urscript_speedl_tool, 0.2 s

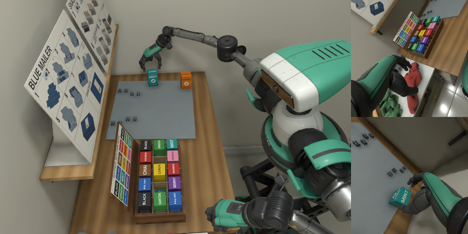R -137 907 1385, 0 100 0, -98 0 -18, 65, tips 15 7 124, 24 87 126, 7 87 125, -10 40 66, -22 39 59. L 136 783 410, 0 100 0, 85 0 -53, 60, tips 15 -9 125, 24 -84 126, 6 -84 125, -10 -40 66, -21 -39 59. Base. Camera 1026, -1 68 74, 100 1 0

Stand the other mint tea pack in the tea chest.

speedl(in_tool([0.001, -0.001, 0.074, 0.00, 0.00, 0.00]), a=5) # right
rq_move(94) # right
set_thumb([-0.001, 0.016, 0.000]) # right
set_index([0.000, -0.005, 0.000]) # right
set_middle([0.000, -0.008, 0.000]) # right
set_ring([0.000, 0.000, 0.000]) # right
set_little([0.000, 0.000, 0.000]) # right
speedl(in_tool([0.000, 0.000, 0.000, 0.00, 0.00, 0.00]), a=5) # left
rq_move(96) # left
set_thumb([0.000, 0.000, 0.000]) # left
set_index([0.000, 0.000, 0.000]) # left
set_middle([0.000, 0.000, 0.000]) # left
set_ring([0.000, 0.000, 0.000]) # left
set_little([0.000, 0.000, 0.000]) # left
set_base([0.000, 0.000, 0.00])
